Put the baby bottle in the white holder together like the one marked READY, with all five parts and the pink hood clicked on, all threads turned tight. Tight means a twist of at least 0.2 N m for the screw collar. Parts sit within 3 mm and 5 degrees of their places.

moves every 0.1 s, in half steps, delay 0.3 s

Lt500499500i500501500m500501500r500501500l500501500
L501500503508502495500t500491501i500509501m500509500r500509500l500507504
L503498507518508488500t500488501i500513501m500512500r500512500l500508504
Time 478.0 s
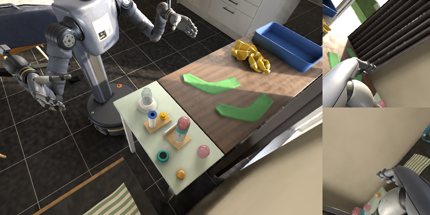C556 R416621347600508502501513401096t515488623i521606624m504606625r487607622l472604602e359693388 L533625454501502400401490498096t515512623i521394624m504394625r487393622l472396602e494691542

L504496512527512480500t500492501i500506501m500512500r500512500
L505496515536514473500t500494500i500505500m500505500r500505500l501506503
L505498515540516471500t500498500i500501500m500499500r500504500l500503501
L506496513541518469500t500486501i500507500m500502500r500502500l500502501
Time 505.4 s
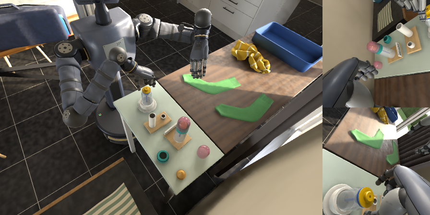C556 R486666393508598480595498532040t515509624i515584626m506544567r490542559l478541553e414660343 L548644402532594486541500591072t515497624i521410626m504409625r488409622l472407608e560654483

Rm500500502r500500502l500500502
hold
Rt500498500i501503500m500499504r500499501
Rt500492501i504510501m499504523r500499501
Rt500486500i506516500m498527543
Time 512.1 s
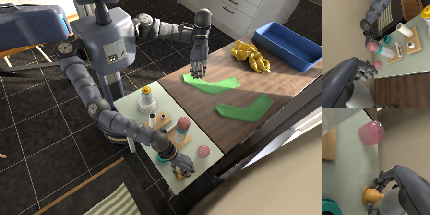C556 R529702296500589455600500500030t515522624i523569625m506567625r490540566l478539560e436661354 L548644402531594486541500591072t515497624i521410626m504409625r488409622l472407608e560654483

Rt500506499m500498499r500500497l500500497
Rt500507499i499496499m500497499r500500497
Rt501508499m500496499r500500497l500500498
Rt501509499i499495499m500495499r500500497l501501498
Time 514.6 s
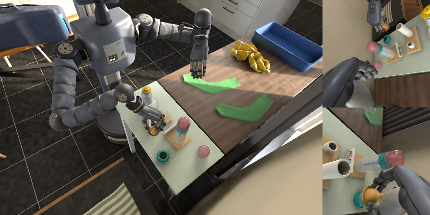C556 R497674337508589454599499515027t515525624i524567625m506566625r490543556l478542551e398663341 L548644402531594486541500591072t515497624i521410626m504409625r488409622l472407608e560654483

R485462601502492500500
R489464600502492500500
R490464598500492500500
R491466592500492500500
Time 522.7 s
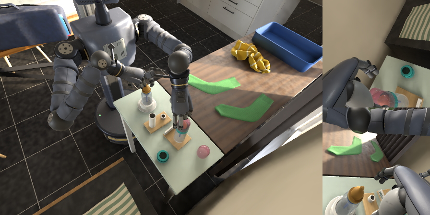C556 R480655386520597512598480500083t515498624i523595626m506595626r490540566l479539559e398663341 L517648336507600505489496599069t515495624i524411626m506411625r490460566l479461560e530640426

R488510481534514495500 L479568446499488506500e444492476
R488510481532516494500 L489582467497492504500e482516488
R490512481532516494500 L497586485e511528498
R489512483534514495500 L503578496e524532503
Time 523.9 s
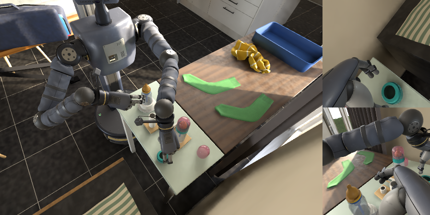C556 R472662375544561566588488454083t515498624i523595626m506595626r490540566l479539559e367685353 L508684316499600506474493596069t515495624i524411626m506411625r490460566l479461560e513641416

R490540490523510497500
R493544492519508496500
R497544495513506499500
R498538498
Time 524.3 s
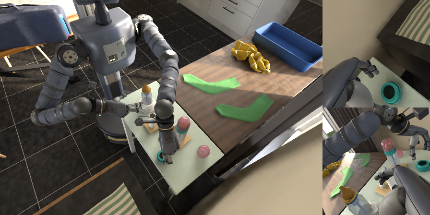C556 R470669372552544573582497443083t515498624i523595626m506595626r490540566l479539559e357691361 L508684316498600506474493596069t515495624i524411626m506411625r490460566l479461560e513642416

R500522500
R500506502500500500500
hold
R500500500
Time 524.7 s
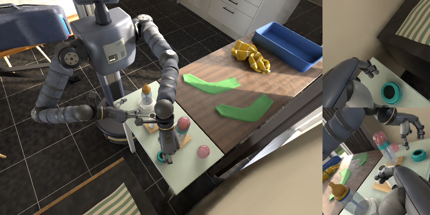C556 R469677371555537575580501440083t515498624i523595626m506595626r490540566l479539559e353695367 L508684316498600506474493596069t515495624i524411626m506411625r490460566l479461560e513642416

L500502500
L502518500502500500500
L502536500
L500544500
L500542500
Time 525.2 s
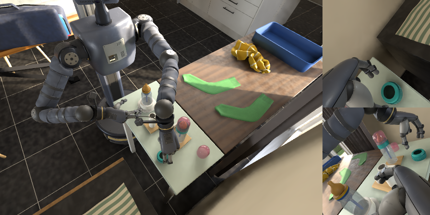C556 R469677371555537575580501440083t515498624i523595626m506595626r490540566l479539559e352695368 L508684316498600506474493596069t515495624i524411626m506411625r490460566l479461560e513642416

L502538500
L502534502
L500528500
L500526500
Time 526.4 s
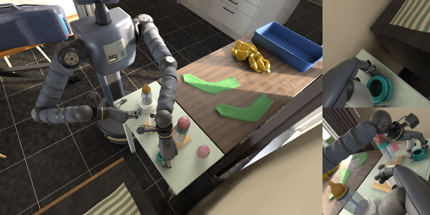C556 R469677371555537575580501440083t515498624i523595626m506595626r490540566l479539559e352695368 L508702316498600507474493596069t515495624i524411626m506411625r490460566l479461560e513651416

Lt500495500i500504500m500505500
L502502500500500500500t500495500i500504500m500505500
Li500504500m500505500
Lt500496500i500505500m500505500
Lt500501500i500505500m500499500
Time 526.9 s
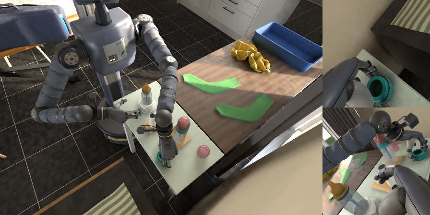C556 R469677371555537575580501440083t515498624i523595626m506595626r490540566l479539559e352695368 L508702316498600506473493596060t515491624i524415626m506416625r490460566l479461560e513651416

L500500500t500499500i500501500m500501500
Lt501483498i499506499m500507499r500500499l500500498
Lt502467494i499513498m500515497r500500497l501500497
Lt503459489i498519497m500519495
Li498520496r500500497l501499497
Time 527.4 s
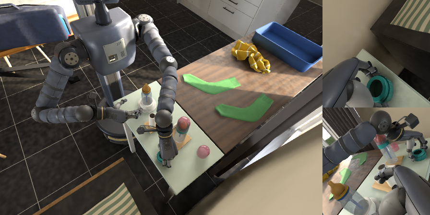C556 R469677371555537575580501440083t515498624i523595626m506595626r490540566l479539559e352695368 L508702316498600507473493596055t515490624i524419626m506419625r490460566l479461560e513651416

Lt503460488i498522496m499522494r500500497
Ll500500498
L500496500r500500497l500500498
L500478500e502482500
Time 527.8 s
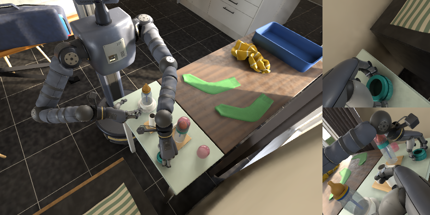C556 R469677371555537575580501440083t515498624i523595626m506595626r490540566l479539559e352695368 L508702316498600506473493596051t515486624i524420625m506420625r490460562l479460556e513651416

L500454502t504460488r500499497l500499498e506472501
L499434506500498500500e510460502
L498420512500494500500e515456507
L492412527500484500500r500499498l500499498
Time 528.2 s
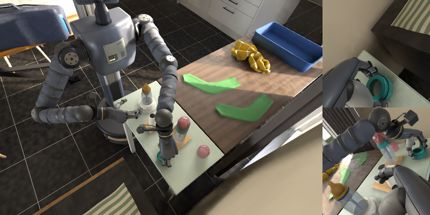C556 R469677371555537575580501440083t515498624i523595626m506595626r490540566l479539559e352695368 L508699316498600507473493596051t515486624i524420625m505420625r490460559l479460554e513650416

L487414544500474500500
L484430556500466500500
L483448560500464500500r499498499
L481462561502464500500
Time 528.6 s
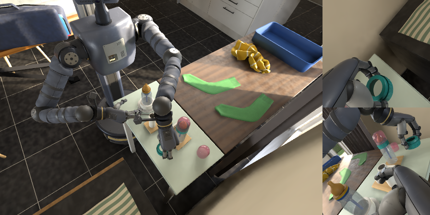C556 R469678371555537575580501440083t515498624i523595626m506595626r490540566l479539559e352695368 L507681320498600506465494593051t515486624i524420625m505420625r490458557l478459552e517641418

L481470561502462500500e517466518
L481472561502462500500
L481474561502462500500
L483474562502462500500
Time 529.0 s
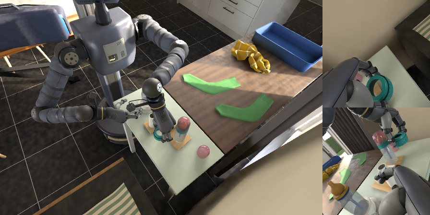C556 R469678371555537575580501440083t515498624i523595626m506595626r490540566l479539559e352695368 L503670333496600505441494580051t515486624i524420625m505420625r490457555l478458551e525633423

L481474561502464500500
L481474561502464500500e501464513
L481474561500462500500e495442515
L481474563502462500500e490432518
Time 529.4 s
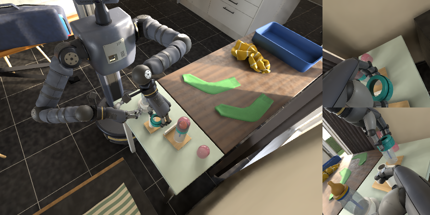C556 R469677371555537575580501440083t515498624i523595626m506595626r490540566l479539559e352695368 L499664347495600503420494560051t515486624i524420625m505420625r490457555l478458551e527627426

L481474563502462502500e486432519
L481474561502462502500e481434521
L481474561502462500500e477434524
L479474561502464500500e474432527
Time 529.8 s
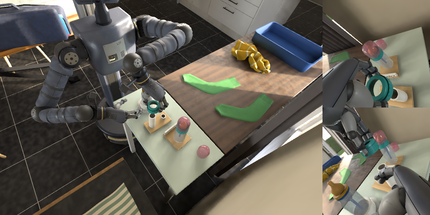C556 R469677371555537575580501440083t515498624i523595626m506595626r490540566l479539559e352695368 L495658360494600501407494535051t515486624i524420625m505420625r490457555l478458551e527616430

L479472561502464500500e471432529
L481472561502462500500e467434532
L481474561502462500500e464436535
L482476557502466500500e461438539
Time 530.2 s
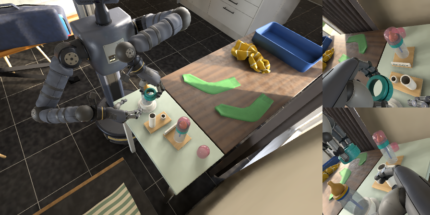C556 R469677371555537575580501440083t515498624i523595626m506595626r490540566l479539559e352695368 L491653374494600499400494508051t515486624i524420625m505420625r490457555l478458551e522601435

L483482552502470502500e459442538
L485498542500474502500e465456529
L489516534500478500500e472472519
L494530519502488500500e485490503
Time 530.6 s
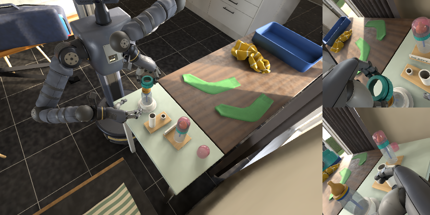C556 R469677371555537575580501440083t515498624i523595626m506595626r490540566l479539559e352695368 L487647387494600498402494481051t515486624i524420625m505420625r490457555l478458551e515587444

L499534506502496500500e497504493
L500522500
hold
hold
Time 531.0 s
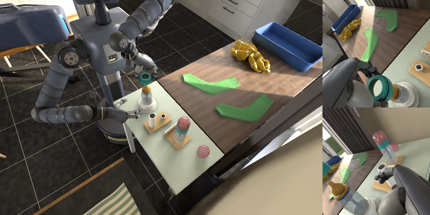C556 R469677371555537575580501440083t515498624i523595626m506595626r490540566l479539559e352695368 L485650393495600497405494468051t515486624i524420625m505420625r490457555l478458551e509580448

hold
R516510520t500504500i500497500m500496500 L502516502500500502500
R534520542t500505500i500496500 L503534505
R543526556i500496500m500495500 L505540505
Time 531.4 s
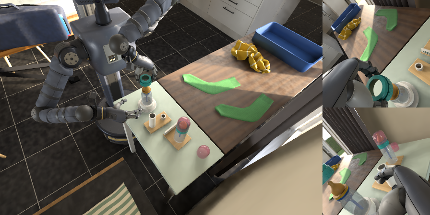C556 R469677371555537575580501440083t515498624i523595626m506595626r490540566l479539559e352695368 L485653393495600497406494468051t515486624i524420625m505420625r490457555l478458551e509581447

R545528559i501500500m500499500 L504538503i497522496m501521494
R539526555t500506500i500497500m500497499r500500499l500500499 L500534500
R535524548t500501500i501500500m500499500r501500500l500500501 L498528500
R529520539t500506500i500497500m500496500r500500499l500500499 L500514500
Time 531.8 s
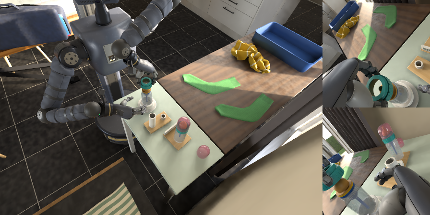C556 R476682380555537575580501440073t515503625i523591626m506591626r490540566l479539559e357699369 L486660394494600497406493468051t515486624i524420625m505420625r490457555l478458551e511583446

R520514531t500498500i500499500m500501500r500500501l500500501 L500504500
R511506517
R503502505
hold
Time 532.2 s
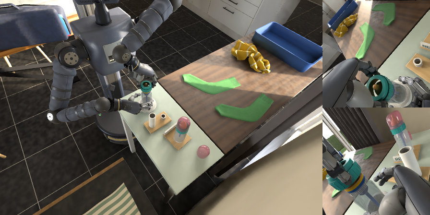C556 R483687389555537575580500440069t515506625i524590626m506589625r490540566l479539559e365706372 L486665393494600497406493468051t515486624i524420625m507420625r490457555l478458551e511585443

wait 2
L500500500
L500504498
L500508498
L500508500
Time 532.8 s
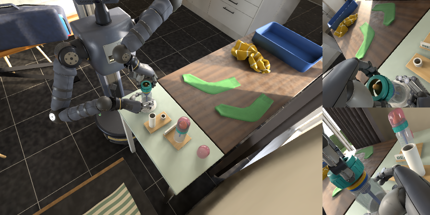C556 R485688391555537575580501440071t515504625i524589626m506590625r490540566l478539560e367708373 L485665393494600497406493468051t515486624i524420625m507420625r490457555l478458551e511585443

L500508500
L500510500
L500510502
L500510502
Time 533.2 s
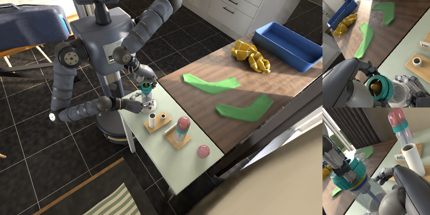C556 R485688391555537575580501440071t515504625i524589626m506590625r490540566l478539560e366708373 L486666393494600497406493468051t515486624i524420625m507420625r490457555l478458551e511585442

L500510500
L500510500
L500510500
L500510500
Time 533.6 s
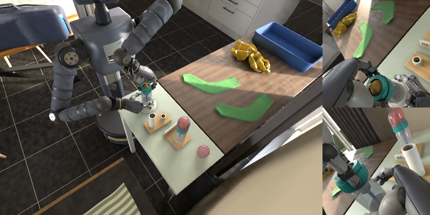C556 R485688391555537575580501440071t515504625i524589626m506590625r490540566l478539560e366708373 L486669393494600497406493468051t515486624i524420625m507420625r490457555l478458551e511586442

L500510500
L500510500
hold
hold
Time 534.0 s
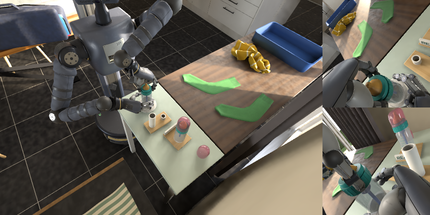C556 R485688391555537575580501440071t515504625i524589626m506590625r490540566l478539560e366708373 L485671393494600497406493468051t515486624i524420625m507420625r490457555l478458551e511587441

Rt500504500i500496500m500495500 L502506500t504464490i497520496m500518495
Lt504468492i497518497m500517496
Rt500504500i500496500m500495500 Lt504470493i497516497m500516496
Rt500504500i500496500m500495500 L500504500t503472494i498515498m500514497
Rt500504500i500496500m500495500 Lt503473495i498514498
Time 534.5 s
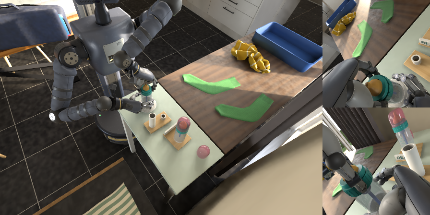C556 R484688391555537575580500440069t515505625i524588626m506589625r490540566l478539560e366707373 L486672393494600497406493468051t515486624i524420625m507420625r490457555l478458551e511588440

Rt500504500i500496500m500495500 L500504500502508500500t502474495i498513498m500513497
Rt500504500i500495500m500495500 L500504500502544500500e513494515
Rt500499500i500500499m501500500 L502504500500584502500t501475495m500512497
Rt500508499i500497499m500497499r500500499l500500499 L502504500500602502500t501475496
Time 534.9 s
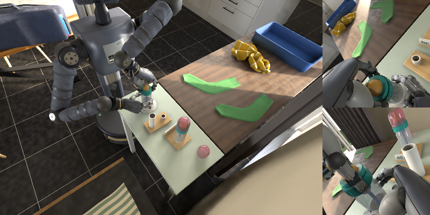C556 R484688392555537575580501440057t515510625i524583626m506582625r490540566l478539560e366708373 L486672393494600497406493468052t516487624i523420625m507420625r490457555l478458551e511588440

Rt501516498i499493499m500493498r500500497l501500497 L500504498500606502500e561506548
Rt501522497i499490500m500489498 L500504498500608500500t500476496i499512499m500511498
Rr500500497l501501497 L498504500500608500500
Rt501522497i499488499m500488498r500500497l501500497 L498504500500608502500t499476496e581540562
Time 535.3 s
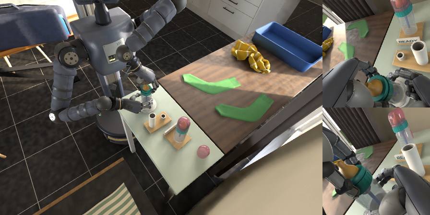C556 R485688392555537574580500440055t515511625i524582625m506581625r490540566l478539560e367708373 L486672393493600501402493520052t517488624i523420625m507421625r490457555l478458551e518587446

Rt501522496r500500497l500500498 L500504500500608502500
Rr500500497l500500498 L500504502500602500500
L500504502500596500500e558556543
Rr500501497l500501498 L498504500500592502500
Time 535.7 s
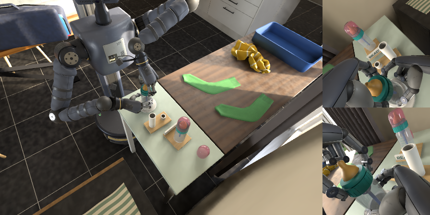C556 R485688392555537574580500440052t515513624i524580626m506580625r490540562l479540556e366708373 L486672393496600506447493584052t517488624i523420625m506421625r490457555l478458551e534592458

L498504500500588502500
L500504502502586500500e543590501
Rr499501498l500501498 L500504502502588500500
L502504500502590502500
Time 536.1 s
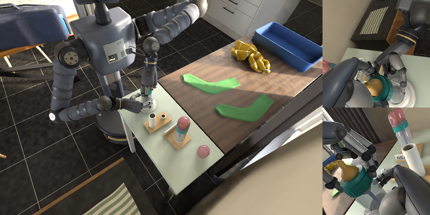C556 R485688392555537574580500440052t515513624i524580625m506580625r490540559l479540554e366707374 L486672393501600507517493598052t516487624i523420626m506420625r490457555l478458551e547604468

L500504500502594500500
Rr500502499 L500504502500602500500
L500504502500608500500
L500504502502608500500e471534426
